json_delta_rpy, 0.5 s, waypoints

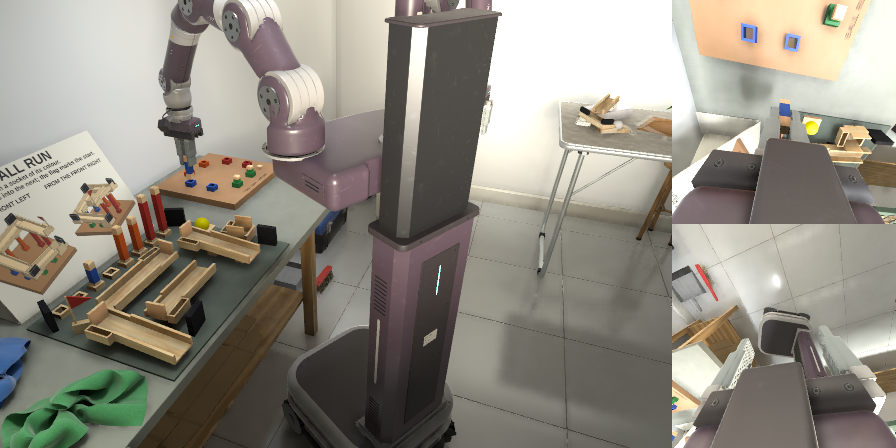R 89 -435 221, 0 0 -100, -93 -35 0, 94. L 508 252 160, 0 2 -100, -87 -49 -1, 15. Base. Camera -701 685 690, 67 -53 -52, -63 -78 0

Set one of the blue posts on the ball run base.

{"right": {"position": {"x": 0.3, "y": -0.3, "z": -0.3}}, "left": {"position": {"x": 46.6, "y": -76.2, "z": -53.5}, "rotation": {"roll": -0.6, "pitch": -0.1, "yaw": 0.2}, "grip": 0.00}}
